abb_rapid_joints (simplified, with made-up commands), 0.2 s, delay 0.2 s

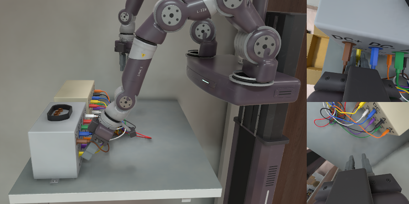R joints 23 18 15 120 5 26 -73, 363 -307 235, 2 3 -100, 72 -70 0, 25. L joints -11 40 55 66 5 -14 -3, 552 96 58, 53 -8 -84, -16 -99 0, 15. Torso joints 856. Base. Camera 560 895 524, -25 -91 -34, -97 25 4
T_ROB_R: MoveAbsJ [22.9,18.2,14.9,119.9,4.9,26.4,-73.1], v10, fine, tool0;
T_ROB_R: g_MoveTo 24.8;
T_ROB_L: MoveAbsJ [-11.2,40.1,55.1,65.8,4.8,-13.7,-3.0], v10, fine, tool0;
T_ROB_L: g_MoveTo 15.5;
Set_torso [856.3];
Set_base [0.0,0.0,0.0];

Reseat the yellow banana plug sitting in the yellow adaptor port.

T_ROB_R: MoveAbsJ [22.9,18.1,14.9,120.0,4.9,26.3,-73.1], v10, fine, tool0;
T_ROB_L: MoveAbsJ [-11.5,31.4,57.3,72.9,5.6,-14.8,-3.5], v200, fine, tool0;
Set_base [-0.5,0.0,0.0];
